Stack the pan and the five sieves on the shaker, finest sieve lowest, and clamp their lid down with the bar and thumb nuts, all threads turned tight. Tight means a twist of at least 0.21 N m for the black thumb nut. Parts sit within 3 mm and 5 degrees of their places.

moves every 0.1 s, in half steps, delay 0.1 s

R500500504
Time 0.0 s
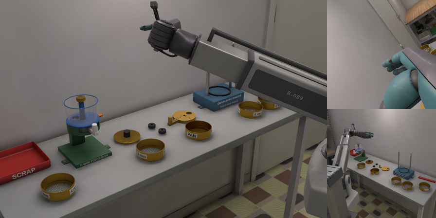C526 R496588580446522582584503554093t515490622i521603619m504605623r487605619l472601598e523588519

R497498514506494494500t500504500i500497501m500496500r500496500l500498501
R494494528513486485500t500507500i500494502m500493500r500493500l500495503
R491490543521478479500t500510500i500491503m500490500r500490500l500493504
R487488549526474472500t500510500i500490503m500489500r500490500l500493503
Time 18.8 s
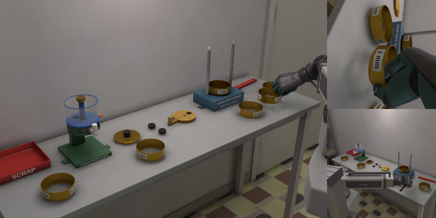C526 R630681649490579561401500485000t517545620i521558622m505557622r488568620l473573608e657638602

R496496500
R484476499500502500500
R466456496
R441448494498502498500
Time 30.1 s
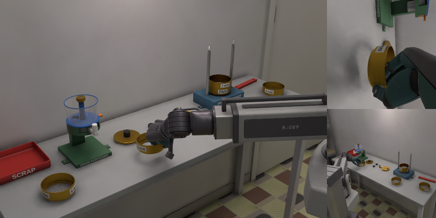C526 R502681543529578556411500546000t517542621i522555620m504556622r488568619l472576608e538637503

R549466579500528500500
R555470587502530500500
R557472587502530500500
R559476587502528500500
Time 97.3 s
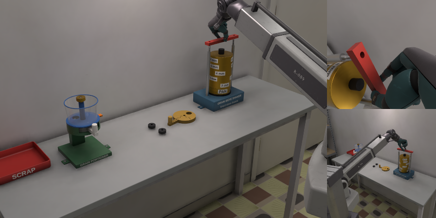C526 R562621658541586531437502578003t515532621i515566622m506532576r492529571l484530562e574584604

hold
R498506500498500502500
R498514502496500502500
R498516502496500500500
R498516500
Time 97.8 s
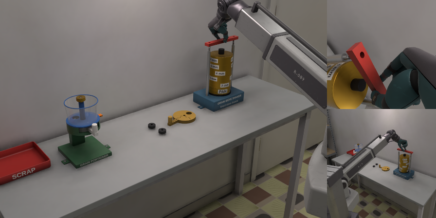C526 R562622658540586530437502578003t515532621i515566622m506532576r492529571l484530562e574585604

R498518500
R500522500
R500522500
R498518500l500500504
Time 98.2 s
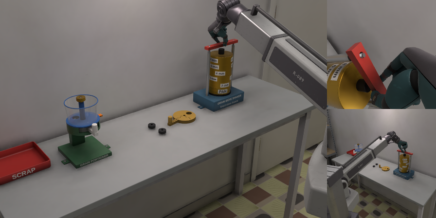C526 R562627658541587529437503578003t515532621i515566622m506532576r492529571l484530562e574588604

R498510500
hold
hold
Rt501506499i501493499r500500498l500500502
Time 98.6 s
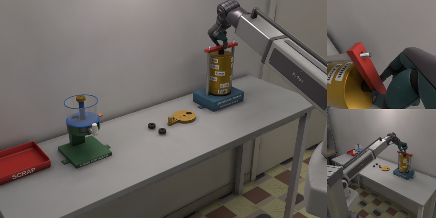C526 R562629658541587529437503578003t515532621i515567622m506532576r492529571l482529564e574590604

Rt500502500i500498500r500500499l500500501
Rt500499500i500501500r500500501l500500499
Rr500500501l501500499
Ri500501500r499500500
Rt500499500r500500499
Rt500497500i500503500
Rt500491500i500507500m500501503r500501502l501501502
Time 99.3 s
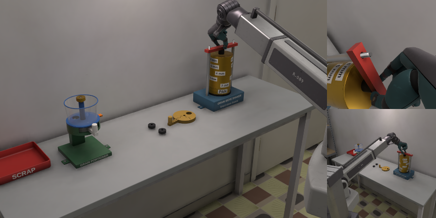C526 R562629658541587529437503578006t515530622i515569623m506532576r492529571l482529563e574590604

Rt500490500i500508500m500502507r500501503
Rm500502507l500503505
Ri500502500m500502507r499501503
Ri500499500m500501503r499501503l500501503
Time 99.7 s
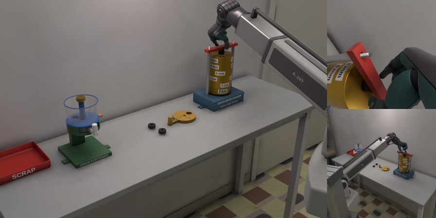C526 R562629658541587529437503578020t515520622i515577623m507534582r492530574l482530567e574590604

Ri500499500m500501503l500501502
Rm500501502r500501502l500501502
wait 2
R498472502l501501501
R498446500
